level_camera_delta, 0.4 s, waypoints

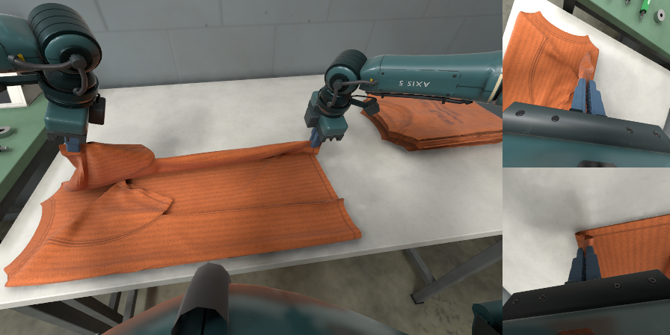R 164 387 470, -4 97 24, 14 25 -96, 3. L -329 281 336, -48 87 9, -24 -23 94, 5. Base. Head -9 46. Camera 1259, 0 72 70, 100 0 0

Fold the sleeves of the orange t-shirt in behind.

R502506488512500502497 L505522463515491498499 B500500500 E500501
